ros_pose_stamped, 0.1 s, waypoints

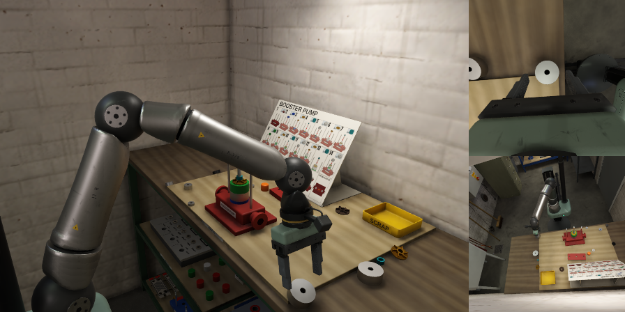R 489 -201 72, 0 -21 -98, -100 -1 0, 76. Base. Camera 27 -688 597, 48 80 -35, 85 -52 -1
pose: {position: {x: 0.4893, y: -0.2012, z: 0.0721}, orientation: {x: 0.705, y: -0.701, z: 0.075, w: 0.075}}
gripper: {position: 0.0757}
base: {forward: 0.0000, left: 0.0000, turn_left: 0.000}

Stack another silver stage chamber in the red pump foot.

pose: {position: {x: 0.4892, y: -0.2013, z: 0.0584}, orientation: {x: 0.708, y: -0.698, z: 0.075, w: 0.074}}
base: {forward: -0.0004, left: 0.0000, turn_left: 0.000}
